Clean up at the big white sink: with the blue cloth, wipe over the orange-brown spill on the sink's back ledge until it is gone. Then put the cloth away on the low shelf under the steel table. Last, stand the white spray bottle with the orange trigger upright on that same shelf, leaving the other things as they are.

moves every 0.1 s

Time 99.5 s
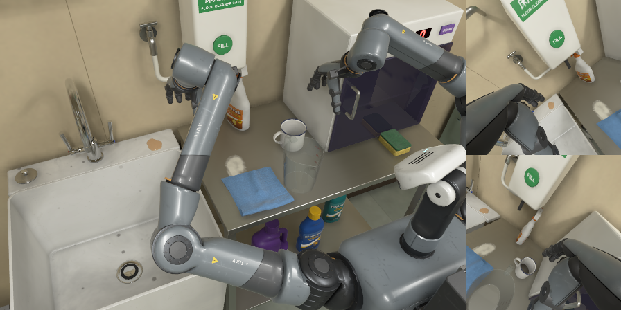C544 R563666476500600501461499592096t517487622i529606624m506607625r482607621e655654456 L475658450501600499538499408096t517513622i529394623m506393625r482393621e473668359

Lm500501500r500501500
L505506502500501500500t500496501i500504501m500505500r500505500
L512515504500503500500
L520526507500506500500i500504501m500505500r500505500
L527535510501509500500t500496501i500504500m500501500r500505500
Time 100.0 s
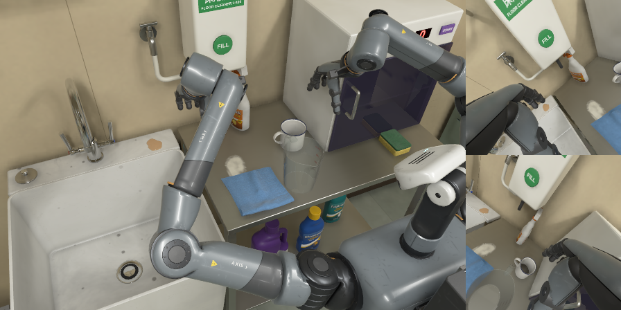C544 R563666476500600501461499592096t517487622i529606624m506607625r482607621e655654456 L481666452500600499532499405094t517509623i529399625m506399625r483399621e472669357

L532541511501512501500t500490502i500505501m500501500
L534543510501514501500t500496500i500502500m500503500r500502500
L535543508500515500500t500494501i500502501m500502500
L535542507500516499500t500490501i500506501m500504500
L535541505500517499500t500502500i500500499m500501500
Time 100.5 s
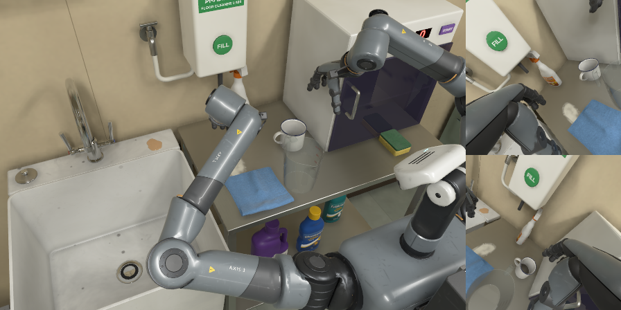C544 R563666476500600501461499592096t517487622i529606624m506607625r482607621e655654456 L499689457500600500506500400077t517497625i528405626m506402625r483402621e470675353

L534539503500519500500t500505499i500498499e498507498
L532541502500519500500e498507498
L530544502500517500500e498508501
L526547501500515500500
L520548501500512500500
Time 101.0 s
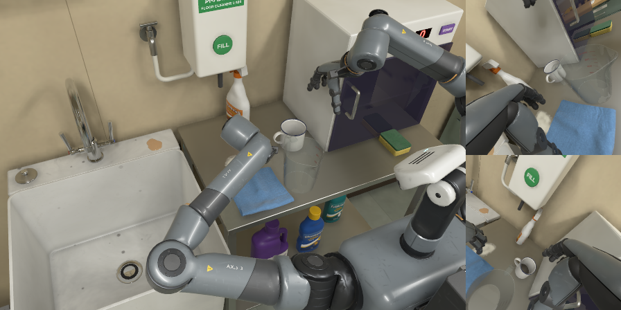C544 R563666476500600501461499592096t517487622i529606624m506607625r482607621e655654456 L515713458499600500474500403086t517504624i528402625m506402625r483402621e469679354

L514543500500508499500
L509533500500505499500
L504519500
L502507500500501500500
hold
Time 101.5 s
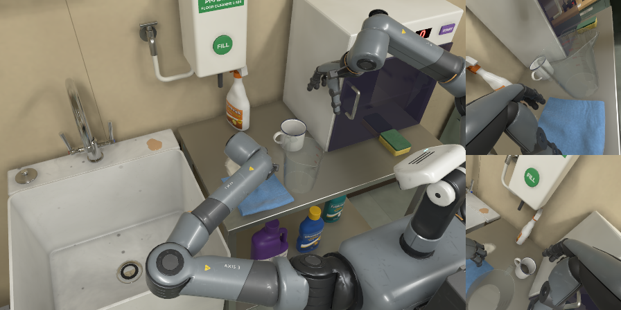C544 R563666476500600501461499592096t517487622i529606624m506607625r482607621e655654456 L519725458500600500468500405086t517504624i528402625m506402625r483402621e468684355

hold
R502500499 L499501500
R509501494 L500507500
R519503487 L501513500500501500500
R531504480 L503519500
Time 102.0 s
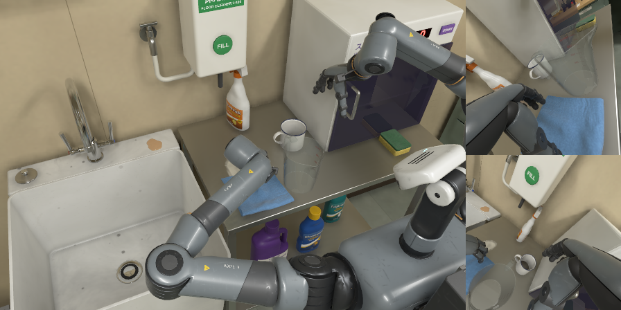C544 R568667472500600501461499592096t517487622i529606623m506607625r482607621e659655456 L518729458500600500467500406086t517504624i528402625m506402625r483402621e468685355

R540505476499501500500 L503522500500501500500
R544505474 L502521500
R545506475 L501518499
R546506476498500499500 L500515500
R547506478497500498500 L500512500
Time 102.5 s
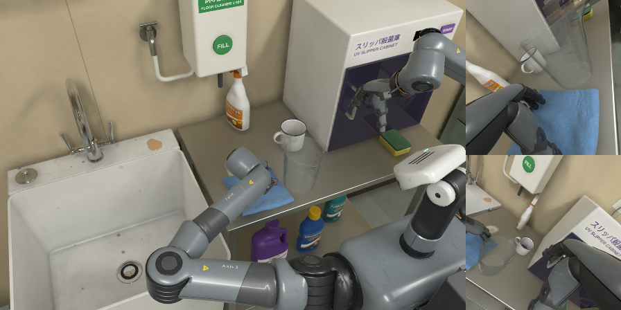C544 R592671459500600499462501593096t517487622i529606623m506607625r482607621e680659447 L519739458500600500467500406086t517504624i528402625m506402625r483402621e468689355

R549506481496500498500 L501507500500501500500
R550506484495499498500
R549506490494499498500
R546505496493499498500
R537504502493499499500
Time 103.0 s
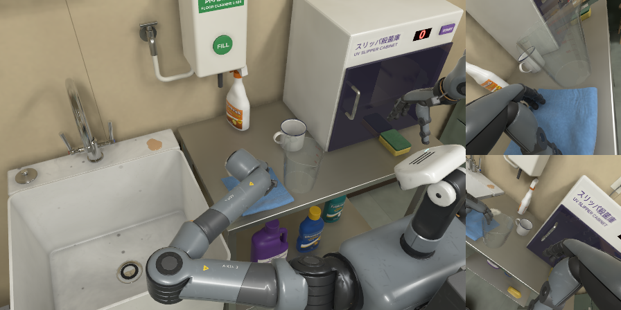C544 R618674453502599490461510592096t517487622i529606623m506607625r482607621e702667425 L520740458500600500466500406086t517504624i528402625m506402625r483402621e468690355

R525503505494498499500
R512502505496499499500 L499500500
hold
hold
hold
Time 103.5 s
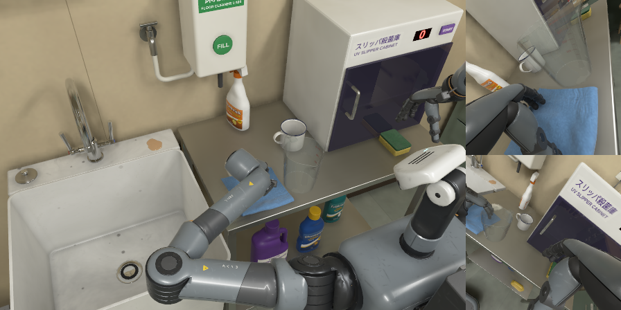C544 R622675454503599485460515590096t517487622i529606623m506607625r482607621e705668419 L519740458500600500466500406086t517504624i528402625m506402625r483402621e468690355

L500502500
L500505500t500497500i500503500m500503500r500503500
Lt500492500i499509500m500508500r501508500
Lt500488500i499512500m500513500r501512500
Lt500488500i499512500m500513500r501512500
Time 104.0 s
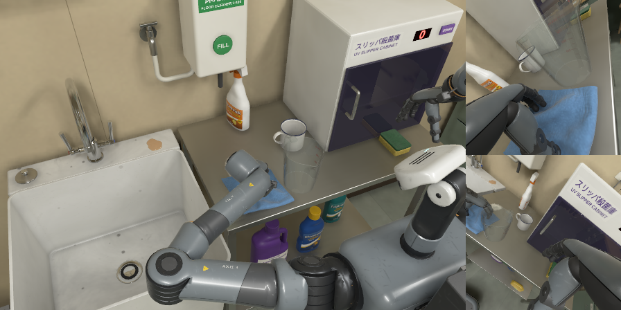C544 R622675454503599485460515590096t517487622i529606623m506607625r482607621e705668419 L519740458500600500466500406069t517497624i527412625m506411624r484412621e468690355

Lt500488500i499512500m500512500r501512500
L500503500t500488500i499512500m500512500r501512500
Lt500489500i499512500m500512500r501512500
Lt500490500i499512500m500512500r501512500
Lt500490500i499512500m500511500r501512500
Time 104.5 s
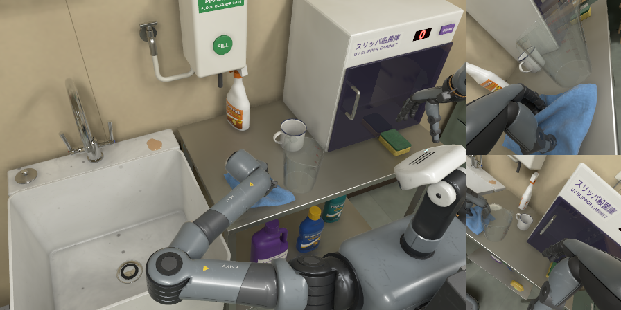C544 R622675454503599485460515590096t517487622i529606623m506607625r482607621e705668419 L519740458500600500466500406039t516484624i526428625m506428624r485428621e468690355

Lt501490500i499505500m500507500r500505500
Lt501490500i499506500m500505500r500505500
Lt501495499i500505499m500502500r500505500
Lt502482495i499514496m500506498r501507500
Lt503470488i498520493m500511496r501507500
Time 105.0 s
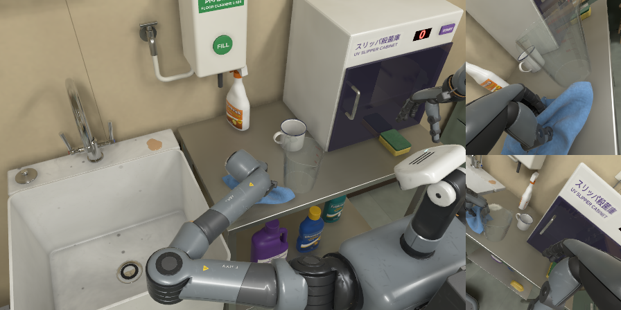C544 R622675454503599485460515591096t517487622i529606623m506607625r482607621e705668419 L519741458500600500466500406008t518466621i524443623m506439623r486440621e468690355

Lt503470487i499518493m500510496
Lt503478490i499514495m500508498r500504500
Lt503477489i499516494m500507498r500503500
R500500500 Lt503476489m500508498r500503500
Lt503474488i499518492m500509497r500503500
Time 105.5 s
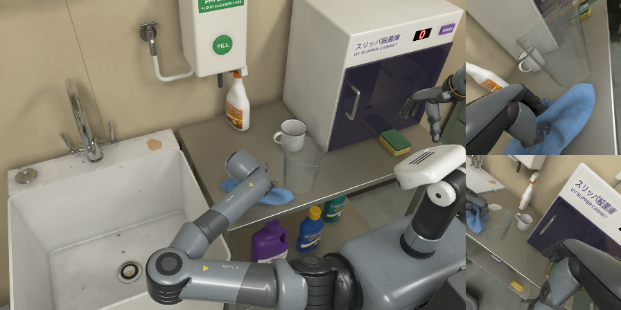C544 R622675454503599485460515590096t517487622i529606623m506607625r482607621e705668419 L519741458500600500466500406001t518462621i524445623m506444623r487446621e468690355

Li498519492m500509497r500504500
Lt504473487m500510497
Lt504472486i498520491m500510496r500503500
Lt504471486i498521491m500510496
L499499500r500502500
L498489500t504470485m500510495
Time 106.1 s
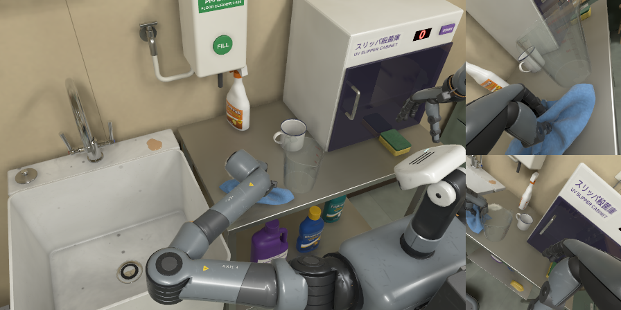C544 R622675454503599485460515590096t517487622i529606623m506607625r482607621e705668419 L519740458500600500466500406000t518463622i524446624m506447624r487450621e468690355

L496476500500499500500t504469485i498522490m500510495r500502499
L493462501501498500500
L488454504501497500500t504468484m500510495
L481453508501495500500t504467484i498523489m500511495
L474457511502493500500e502488500
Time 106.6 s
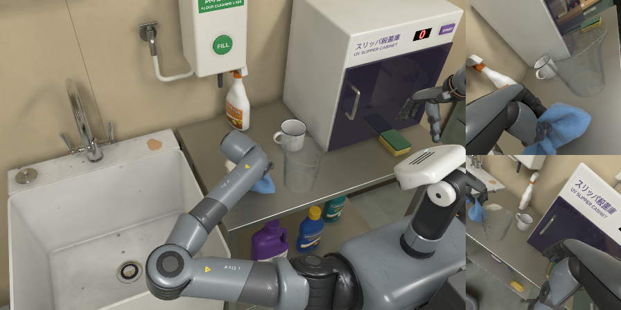C544 R622675454503599485460515590096t517487622i529606623m506607625r482607621e705668419 L514721460500600501470501404000t518463622i524447625m506447624r487452621e468684354

L467464516502490499500e502489503
L461472519503488499500t504466483i498524489m500512495
L458482522504487500500
L455490524504486500500m500512494
L454495525504486500500t504464482i498524488m500512494
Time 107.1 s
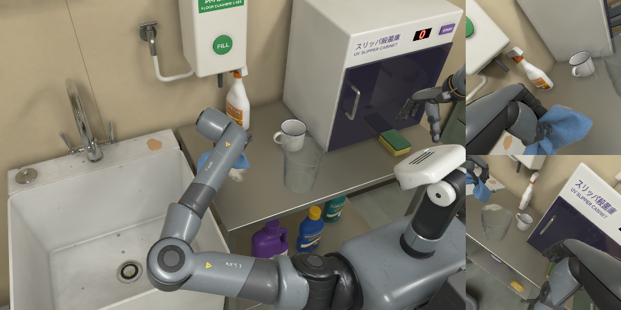C544 R622675454503599485460515591096t517487622i529606623m506607625r482607621e705668419 L493708471501600507492507401000t517464623i524448625m506448625r487452621e469682357

L454498525505486501500
L454500524505486501500t505464482
L454501524506487501500i498525488
L453501523506488502500
L453502523506489502500
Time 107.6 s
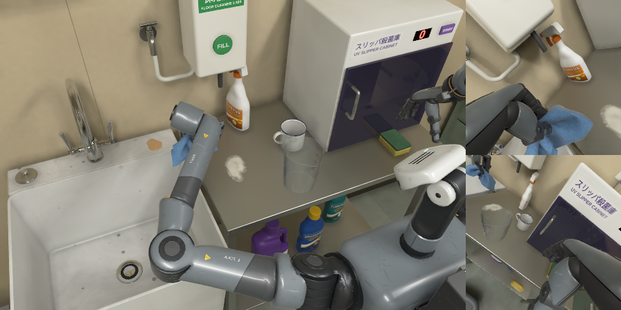C544 R622675454503599485460515591096t517487622i529606623m506607625r482607621e705668419 L468707484497599515516516403000t517464623i524448625m506449625r487452621e469686365

L453502523506489502500t505463482
L453502522507490502500m500513493e503504516
L453502522507490503500t505463481e504505517
L453502521507490503500
L455503520507491503500
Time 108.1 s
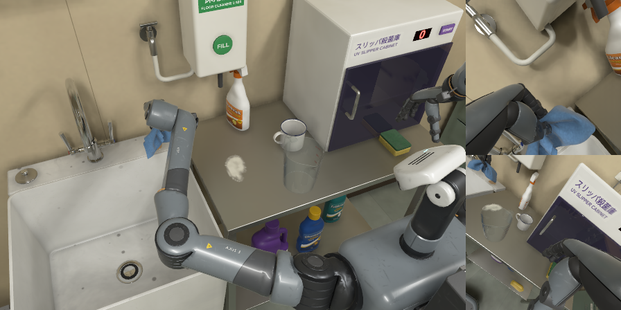C544 R622675454503599485460515590096t517487622i529606623m506607625r482607621e705668419 L442708496491596525533527410000t517464623i524448625m506448625r487452621e471689375

L459503518506493503500
L469502514505495502500
L479501510504496502500
L490500505
hold
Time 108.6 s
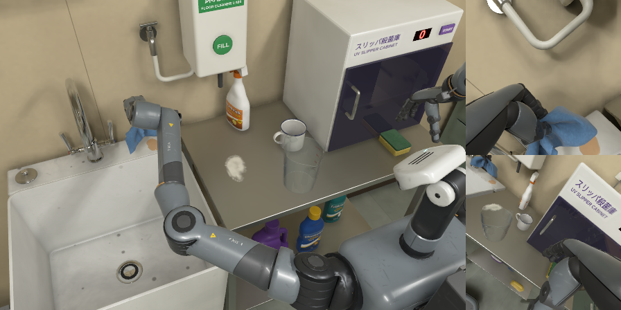C544 R622675454503599485460515590096t517487622i529606623m506607625r482607621e705668419 L428709503485594531540534415000t516464623i524448625m506448625r487452621e474692384

hold
hold
hold
hold
hold
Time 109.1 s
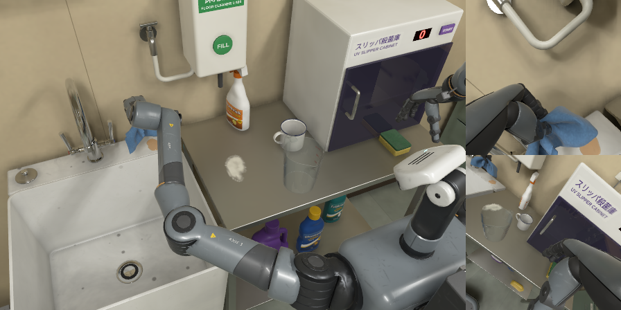C544 R622675454503599485460515590096t517487622i529606623m506607625r482607621e705668419 L428709503485594531540535415000t516464623i524448625m506448625r487452621e474692384

hold
L497510504
L494523508
L492536511
L491543513
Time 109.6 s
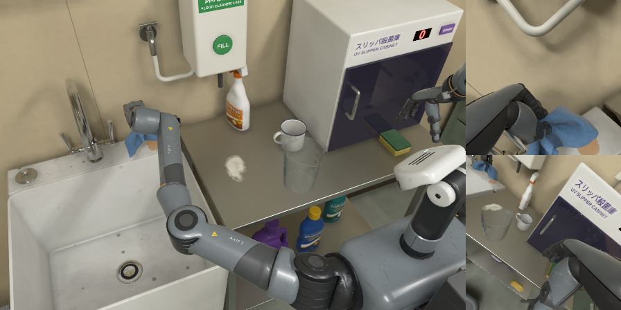C544 R622675454503599485460515590096t517487622i529606623m506607625r482607621e705668419 L425718506485594531540535415000t516464623i524448625m506448625r487452621e475695387

L491546512
L495543512
L511532513e506511511
L529520516
L540509517
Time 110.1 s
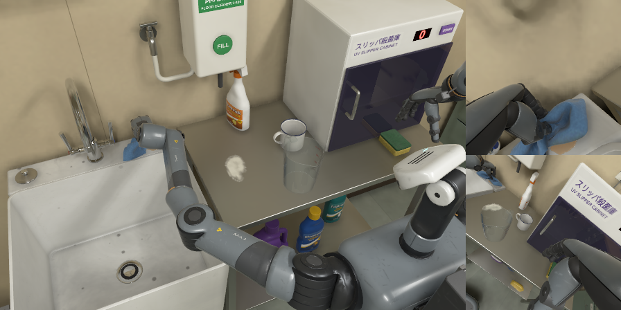C544 R622675454503599485460515590096t517487622i529606623m506607625r482607621e705668419 L429737513485594531540535415000t516464623i524448625m506448625r487452621e479703394

L542504516
L533501508
L519501498
L492501488
L469500481
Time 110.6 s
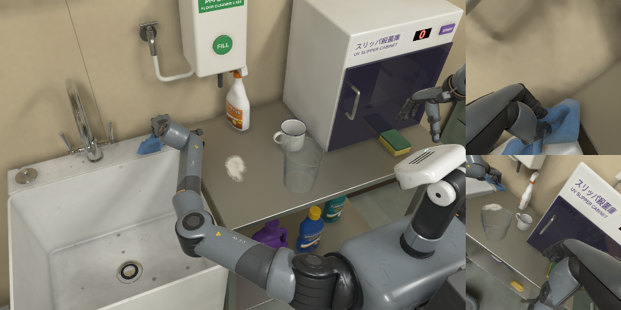C544 R622675454503599485460515590096t517487622i529606623m506607625r482607621e705668419 L441738515485594531540535415000t516464623i524448625m506448625r487452621e478705391

L458500478
L461500479
L486500484e492494487
L513500491
L533501503
